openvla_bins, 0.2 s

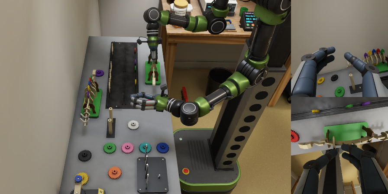R 47 -215 1508, 7 63 77, 1 -77 63, 9, tips 0 -13 145, 12 13 146, -12 13 146. L -49 7 1128, -99 -13 -11, -4 -44 90, 22, tips 0 20 145, 12 -19 147, -12 -19 147. Base. Camera 1945, 5 -69 -72

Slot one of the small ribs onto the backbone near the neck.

128 129 130 128 128 128 19 128 128 128 128 128 128 128 128 128 128 128 128 128 128 128 44 128 128 128 128 128 128 128 128 128 128 128 128
